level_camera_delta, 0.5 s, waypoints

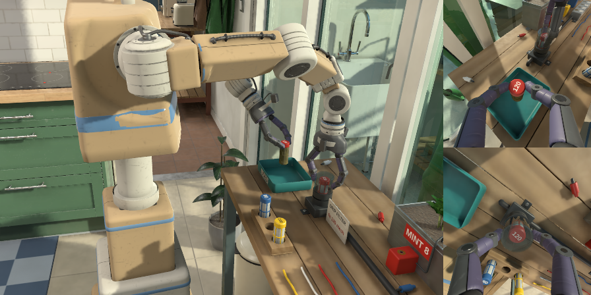R 295 571 986, 0 100 0, 72 0 -70, 44, tips 0 -31 146, 0 30 146. L 207 543 1166, 61 66 -44, -58 0 -81, 24, tips 0 20 146, 0 -20 146. Base. Camera 671, 1 44 90, 100 -2 0

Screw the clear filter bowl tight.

R501500500500537499485t500528490i500461483 L500500500500500500485t500493498i500510497 B500500500
